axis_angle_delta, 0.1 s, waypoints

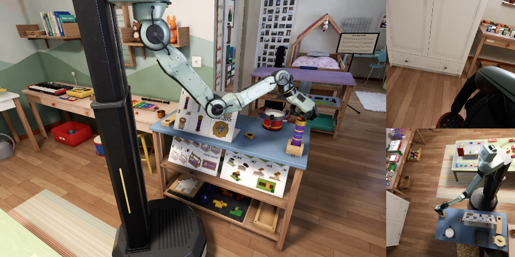R 808 -3 203, 26 25 -93, 59 -80 -5, 22, tips 22 27 130, 23 83 131, 8 54 76, -14 51 68. Base. Camera 109 -903 665, 12 88 -46, 99 -15 -2

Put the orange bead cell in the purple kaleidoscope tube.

position: 0.0 0.0 -0.2; rotation: 0.68 -0.73 0.00 3.3; gripper: 0.7; thumb: 0.0 0.7 -0.3; index: 0.1 -0.9 -0.3; middle: 0.0 0.0 0.0; ring: 0.0 0.0 0.0
base: 0.1 0.0 0.0
